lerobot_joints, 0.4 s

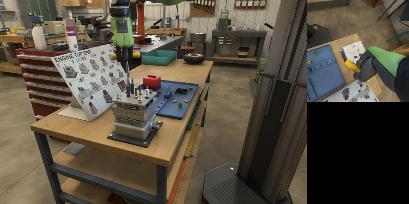R joints 62 -2 32 -94 -74, 643 -178 1102, -15 -57 -81, 19 78 -59, 14, tips 14 31 124, 20 60 125, 4 60 125, -13 59 122. Torso joints 924. Base. Camera 867 502 1240, -40 -82 -42, -90 44 -1
{"j1.pos": 61.7, "j2.pos": -1.7, "j3.pos": 31.9, "j4.pos": -93.9, "j5.pos": -74.2, "grip.pos": 14, "thumb_x.pos": 14.0, "thumb_y.pos": 31.2, "thumb_z.pos": 123.9, "index_x.pos": 20.3, "index_y.pos": 60.0, "index_z.pos": 124.6, "middle_x.pos": 3.7, "middle_y.pos": 60.0, "middle_z.pos": 125.1, "ring_x.pos": -12.7, "ring_y.pos": 59.2, "ring_z.pos": 121.6, "t1.pos": 923.5, "forward.pos": 0.0, "left.pos": 0.0, "turn_left.pos": 0.0}

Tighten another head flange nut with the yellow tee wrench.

{"j1.pos": 60.7, "j2.pos": -1.8, "j3.pos": 33.5, "j4.pos": -94.3, "j5.pos": -73.0, "grip.pos": 0, "thumb_x.pos": 13.8, "thumb_y.pos": 49.2, "thumb_z.pos": 117.9, "index_x.pos": 20.1, "index_y.pos": 52.0, "index_z.pos": 121.9, "middle_x.pos": 4.1, "middle_y.pos": 54.9, "middle_z.pos": 123.1, "ring_x.pos": -12.4, "ring_y.pos": 56.0, "ring_z.pos": 120.3, "t1.pos": 923.4, "forward.pos": -0.2, "left.pos": 0.0, "turn_left.pos": 0.0}
